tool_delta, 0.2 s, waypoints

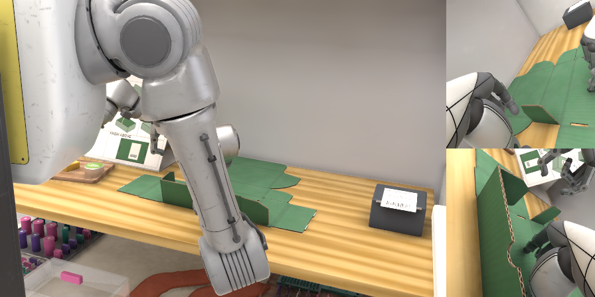R -1 528 1159, 25 96 14, -40 -3 92, 74, tips 9 -11 133, 16 112 134, 6 47 80, -11 43 71. L -129 452 1328, 22 97 7, -93 23 -29, 30, tips 14 -18 123, 17 -83 124, 7 -47 80, -11 -44 72. Base. Camera 540, 1 31 95, 100 -3 0

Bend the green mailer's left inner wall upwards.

R505497515501502499485t502514503i504486504m500500500r500500500 L498550503499499492501t500500500i500500500m500500500r500500500 B500500500
